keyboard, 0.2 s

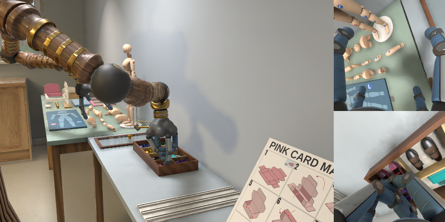R -11 459 1182, 7 99 -14, 90 0 43, 0, tips 0 35 113, -10 -1 159, 0 -8 137, -19 0 178. L -385 320 1734, 38 78 49, 70 10 -70, 195, tips 0 110 179, 110 0 179, 0 -110 179, -110 0 179. Base. Camera 500, 0 21 98, 100 0 0

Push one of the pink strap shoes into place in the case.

R> a1 r5 thumb 0 0 2 ring -1 1 1
